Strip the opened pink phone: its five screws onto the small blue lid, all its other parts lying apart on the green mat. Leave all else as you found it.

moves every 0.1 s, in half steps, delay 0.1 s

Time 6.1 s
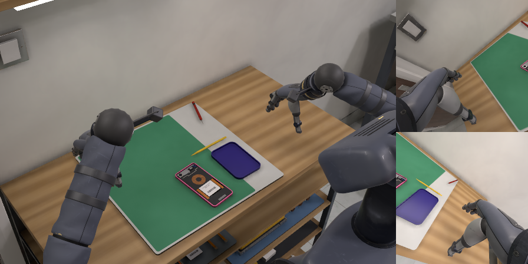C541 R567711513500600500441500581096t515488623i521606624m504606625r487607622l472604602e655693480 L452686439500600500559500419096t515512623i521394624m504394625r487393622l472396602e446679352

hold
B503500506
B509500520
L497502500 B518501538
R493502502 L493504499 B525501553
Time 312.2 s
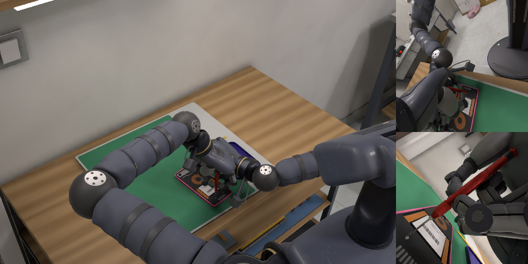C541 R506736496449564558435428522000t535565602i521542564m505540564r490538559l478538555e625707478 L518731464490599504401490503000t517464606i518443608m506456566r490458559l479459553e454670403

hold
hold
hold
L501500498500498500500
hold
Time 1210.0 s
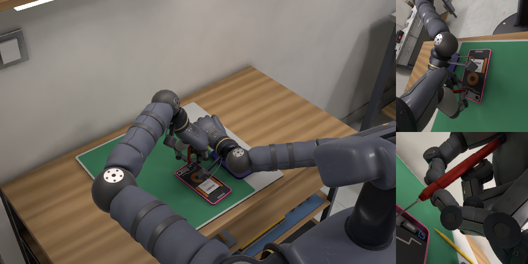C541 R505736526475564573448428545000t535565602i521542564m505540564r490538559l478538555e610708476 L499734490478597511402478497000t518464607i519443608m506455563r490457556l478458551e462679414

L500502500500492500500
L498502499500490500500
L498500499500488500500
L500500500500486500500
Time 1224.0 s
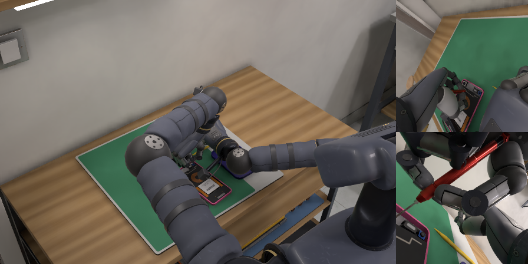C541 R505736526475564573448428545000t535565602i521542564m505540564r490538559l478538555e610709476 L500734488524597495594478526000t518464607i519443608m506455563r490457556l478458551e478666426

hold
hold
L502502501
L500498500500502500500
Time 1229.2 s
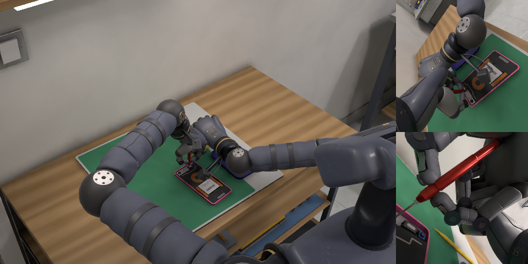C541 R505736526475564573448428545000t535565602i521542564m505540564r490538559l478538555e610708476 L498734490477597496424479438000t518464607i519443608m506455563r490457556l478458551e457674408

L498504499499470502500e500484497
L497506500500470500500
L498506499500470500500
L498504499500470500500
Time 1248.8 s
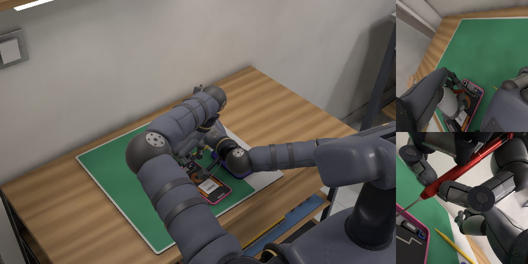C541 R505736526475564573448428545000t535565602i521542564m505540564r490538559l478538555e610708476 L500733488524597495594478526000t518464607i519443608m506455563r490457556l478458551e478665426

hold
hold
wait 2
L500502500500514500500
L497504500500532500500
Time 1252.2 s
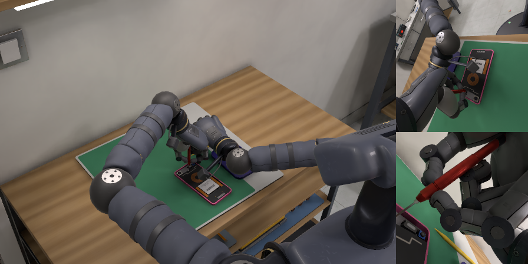C541 R505736526475564573448428545000t535565602i521542564m505540564r490538559l478538555e610708476 L499734490478597508403479488000t518464607i518443608m506455563r490457556l478458551e461678413

L500502500502488501500
L500502500500490500500
L500502500500494500500
hold
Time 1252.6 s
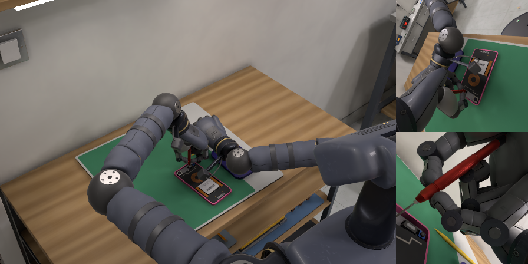C541 R505736526475564573448428545000t535565602i521542564m505540564r490538559l478538555e610708476 L499734490477597506405478480000t518464607i518443608m506455563r490457556l478458551e460678412

hold
hold
hold
L499502502500498500500
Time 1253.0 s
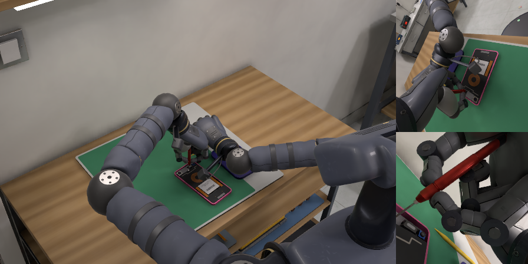C541 R505736526475564573448428545000t535565602i521542564m505540564r490538559l478538555e610708476 L499734490477597506405478479000t518464607i518443608m506455563r490457556l478458551e460678412

hold
L497502500500496500500e500492500
L496504502
L496502502500498500500
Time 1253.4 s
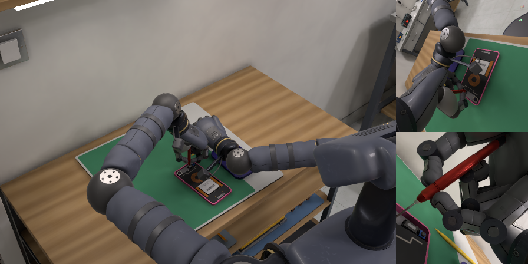C541 R505736526475564573448428545000t535565602i521542564m505540564r490538559l478538555e610708476 L499734490477597506405478477000t518464607i518443608m506455563r490457556l478458551e460677412

hold
hold
L500504500
hold
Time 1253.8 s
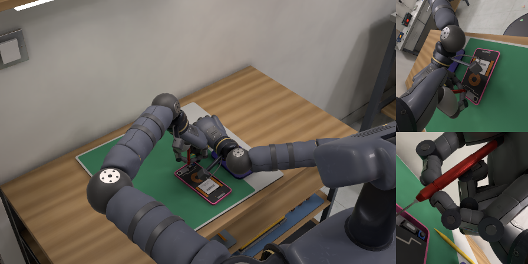C541 R505736526475564573448428545000t535565602i521542564m505540564r490538559l478538555e610708476 L498734490477597505405479476000t518464607i518443608m506455563r490457556l478458551e460677412

hold
L500504500500496500500
L500504500500492500500
L498504499500486500500
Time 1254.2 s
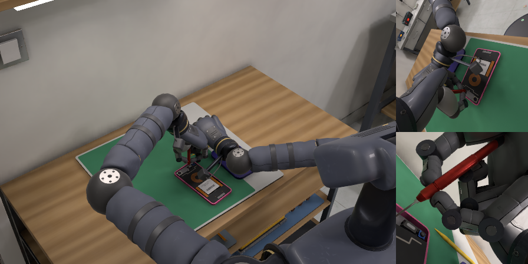C541 R505736526475564573448428545000t535565602i521542564m505540564r490538559l478538555e610708476 L499734490477597505406479474000t518464607i518443608m506455563r490457556l478458551e460677411

L498506499500480500500
L498506499500476500500
L498506499500472500500
L498506499500470500500
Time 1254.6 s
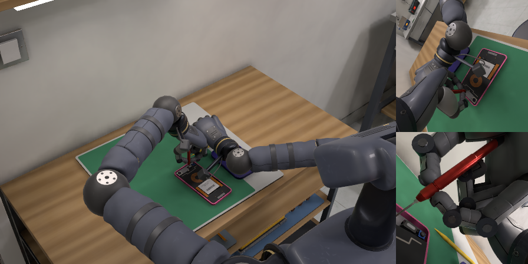C541 R505736526475564573448428545000t535565602i521542564m505540564r490538559l478538555e610708476 L498734490476597502411479460000t518464607i518443608m506455563r490457556l478458551e458676410

L498506499499470502500
L498506499499472502500
L498506499500472500500e497486495
L498506499500470500500t500492495
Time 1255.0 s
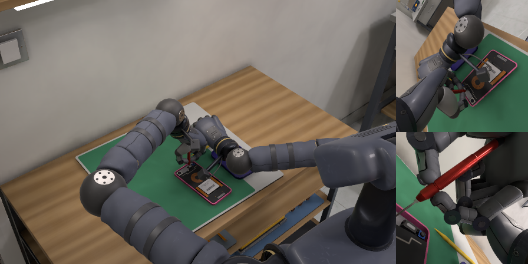C541 R505736526475564573448428545000t535565602i521542564m505540564r490538559l478538555e610708476 L498734490476597496422478442000t518464607i518443608m506455563r490457556l478458551e457675408

L498506499500470500500
L498506499500470500500
L498506499500470500500
L498504499499470502500
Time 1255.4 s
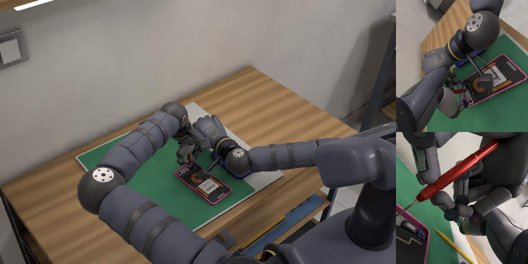C541 R505736526475564573448428545000t535565602i521542564m505540564r490538559l478538555e610708476 L498734490478597491437479425000t517464607i518443608m506455563r490457556l478458551e457672407

L498504499499470502500
L498506499500470500500e503488503
L498504499500470500500
L498504499500470500500
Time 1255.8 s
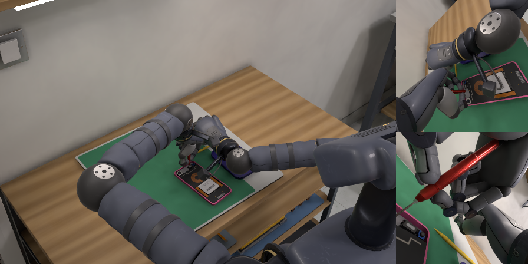C541 R505736526475564573448428545000t535565602i521542564m505540564r490538559l478538555e610708476 L498734489480597486455479413000t517464607i518443608m506455563r490457556l478458551e457669407

L498506499500470500500
L498504499499470502500
L498504499499472502500e508486506
L500506500500478500500
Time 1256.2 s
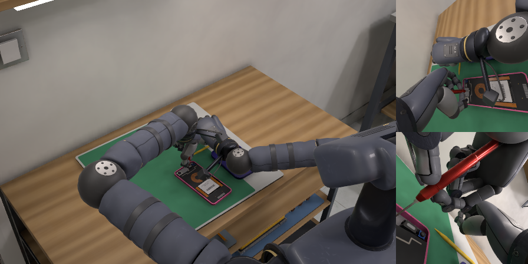C541 R505736526475564573448428545000t535565602i521542564m505540564r490538559l478538555e610708476 L498734489484597482475479405000t517464607i518443608m506455563r490457556l478458551e458667407

L500504500500484500500
L498504499
hold
hold
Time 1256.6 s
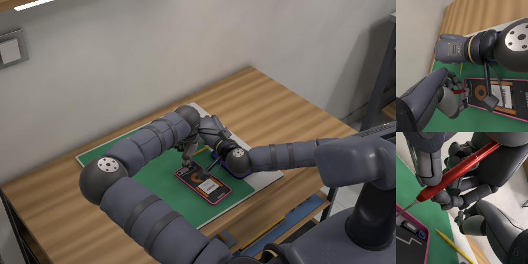C541 R505736526475564573448428545000t535565602i521542564m505540564r490538559l478538555e610708476 L498734489486597481485479403000t517464607i519443608m506455563r490457556l478458551e458665408

hold
L500504500499496502500
L500504500497490500500
L498504499498484499500
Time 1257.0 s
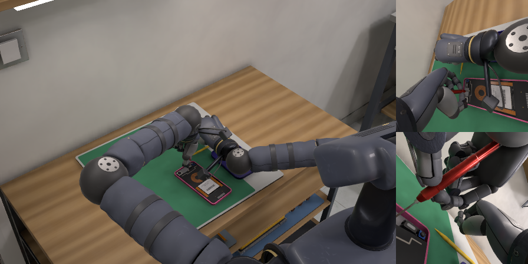C541 R505736526475564573448428545000t535565602i521542564m505540564r490538559l478538555e610708476 L498734489486597480488478403000t517464607i518443608m506455563r490457556l478458551e459665408

L498504499500480500500
L498504499500476500500
L500504497499472502500
L500504497499470502500
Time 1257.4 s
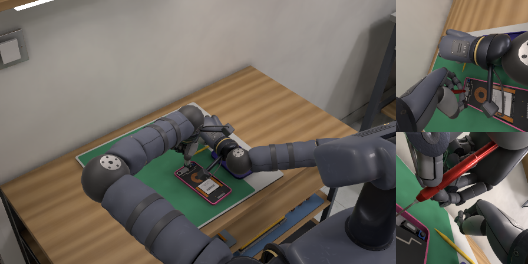C541 R505736526475564573448428545000t535565602i521542564m505540564r490538559l478538555e610708476 L498734489490597478502479402000t517464607i518443608m506455563r490457556l478458551e459665409

L498504499500470500500e511488509
L498504499500470500500
L501504498499468502500
L501506498499468502500
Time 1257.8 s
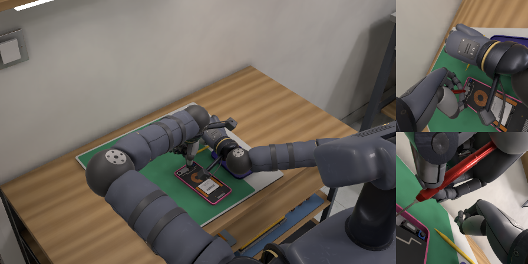C541 R505736526475564573448428545000t535565602i521542564m505540564r490538559l478538555e610708476 L498734488495597477524479405000t517464607i518443608m506455563r490457556l478458551e461663411

L500504497500470500500
L500504497500470500500t503491495i501505498
L501504498499470502500
L501504498497470500500
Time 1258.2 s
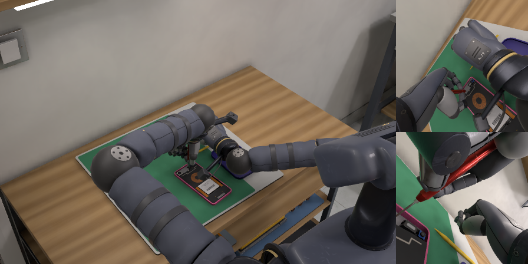C541 R505736526475564573448428545000t535565602i521542564m505540564r490538559l478538555e610708476 L498734488500597477545479413000t517464607i519443608m506455563r490457556l478458551e463662413

L501506498498470499500
L501506498500470500500
L501504498499470502500e517494514
L501504498497468500500
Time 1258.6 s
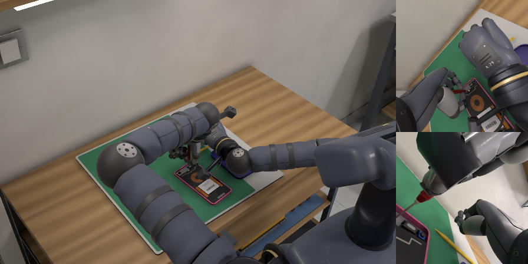C541 R505736526475564573448428545000t535565602i521542564m505540564r490538559l478538555e610708476 L498734488506597477564479426000t518464607i519443608m506455563r490457556l478458551e466662415

L501506498500468500500
L501506498500470500500
L501504498498470499500
L501504498498470499500
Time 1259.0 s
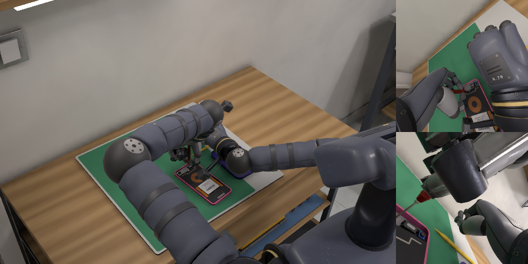C541 R505736526475564573448428545000t535565602i521542564m505540564r490538559l478538555e610708476 L499734488511597479579479442000t518464607i519443608m506455563r490457556l478458551e469662418

L501506498499470502500
L501506498499470502500
L501504498500470500500e515498513
L501504498498470499500
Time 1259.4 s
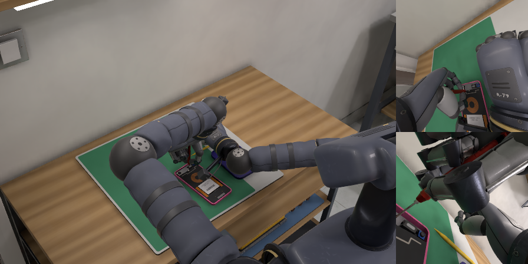C541 R505736526475564573448428545000t535565602i521542564m505540564r490538559l478538555e610708476 L499734487515597482590479462000t518464607i519443608m506455563r490457556l478458551e471662420

L501506498498468499500
L503506500500468500500
L501504498499470502500
L501504498497470500500
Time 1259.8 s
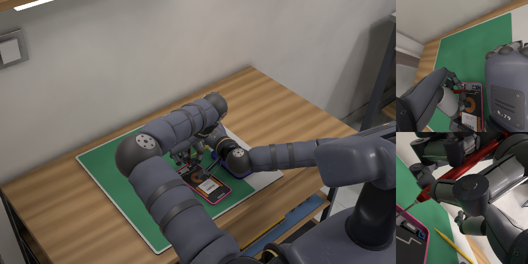C541 R505736526475564573448428545000t535565602i521542564m505540564r490538559l478538555e610708476 L499734487519597486596478483000t518464607i519443608m506455563r490457556l478458551e474662422

L503506500498470499500
L503506500500470500500
L501504498500470500500
L501504498498470499500
